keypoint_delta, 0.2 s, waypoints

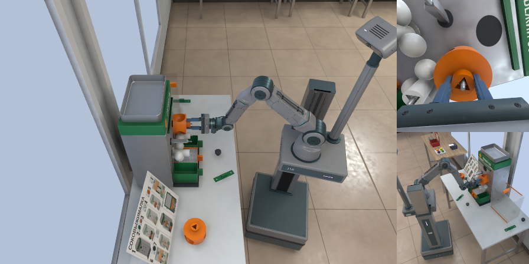R -70 1228 1125, -100 1 1, -1 -97 26, 41. Base. Camera 1547, -1 76 65, 100 1 0

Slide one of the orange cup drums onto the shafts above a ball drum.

R496500500499459510500537489
